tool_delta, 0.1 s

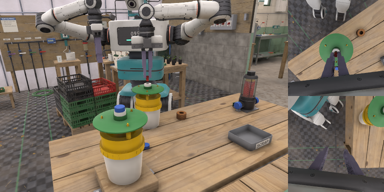R -227 150 982, 0 100 0, 30 0 -95, 54. L 9 207 853, 0 100 0, 100 0 5, 11. Base. Camera 452, -1 34 94, 100 3 0

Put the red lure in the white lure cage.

R500500500500500500500 L499500503500500500498 B500500500
